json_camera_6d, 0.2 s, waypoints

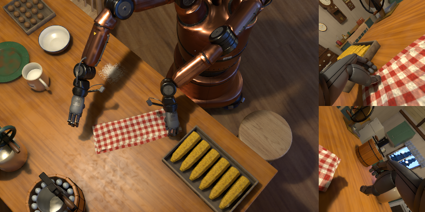R -348 60 1608, -18 67 72, -17 70 -69, 44, tips 12 11 104, 17 68 105, 3 68 105, -10 68 102. L 40 113 1685, -12 55 82, -34 -80 49, 18, tips 13 -24 105, 18 -55 106, 3 -54 106, -11 -55 103. Camera 2418, -1 -39 -92
{"right": {"position": [-0.348, 0.060, 1.608], "rotation": [0.968, 0.250, 0.016, -0.170, 0.700, -0.693], "gripper": 0.044, "thumb": [0.012, 0.011, 0.104], "index": [0.017, 0.068, 0.105], "middle": [0.003, 0.068, 0.105], "ring": [-0.010, 0.068, 0.102]}, "left": {"position": [0.040, 0.113, 1.685], "rotation": [-0.932, 0.227, -0.284, -0.344, -0.801, 0.489], "gripper": 0.018, "thumb": [0.013, -0.024, 0.105], "index": [0.018, -0.055, 0.106], "middle": [0.003, -0.054, 0.106], "ring": [-0.011, -0.055, 0.103]}}

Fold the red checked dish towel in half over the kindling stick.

{"right": {"position": [-0.348, 0.060, 1.608], "rotation": [0.968, 0.250, 0.016, -0.169, 0.700, -0.693], "gripper": 0.044, "thumb": [0.012, 0.011, 0.105], "index": [0.018, 0.067, 0.105], "middle": [0.003, 0.068, 0.105], "ring": [-0.010, 0.068, 0.102]}, "left": {"position": [0.041, 0.115, 1.685], "rotation": [-0.931, 0.227, -0.284, -0.345, -0.802, 0.489], "gripper": 0.029, "thumb": [0.012, -0.018, 0.105], "index": [0.018, -0.060, 0.105], "middle": [0.004, -0.060, 0.105], "ring": [-0.011, -0.060, 0.102]}}
